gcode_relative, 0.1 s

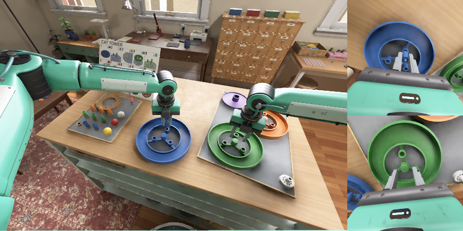R 492 -273 72, 1 1 -100, -44 -90 -1, 42. L 566 30 76, 1 1 -100, 0 -100 -1, 17. Base. Camera 137 -2 560, 70 0 -71, 0 -100 0

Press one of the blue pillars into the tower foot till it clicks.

T2 G91 G1 X-0.2 Y0.0 Z-4.8 A0.0 B0.0 C0.0 S0.0
